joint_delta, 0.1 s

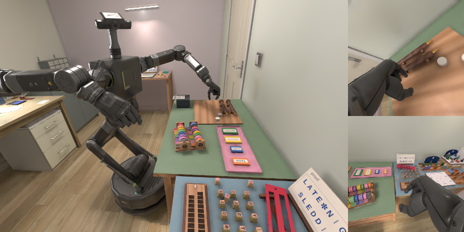R joints 56 112 -45 119 111 -46 35, 379 -414 284, 12 46 -88, 97 -26 0, 21, tips 15 21 125, 15 72 125, 6 43 75, -10 40 66, -21 39 60. L joints 109 46 -122 94 64 -66 80, 560 316 102, -13 9 -99, -90 -42 7, 20, tips 15 -22 125, 15 -71 126, 7 -43 74, -10 -40 66, -21 -39 59. Torso joints 262. Base. Camera 699 -814 547, -34 82 -46, 93 35 -6

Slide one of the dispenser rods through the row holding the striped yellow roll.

R498499497500497503500499t500500500i500500500m500500500r500500500l500500500 L448514529377540662399500i500500500m500500500r500500499l500500500 T502 B500500500
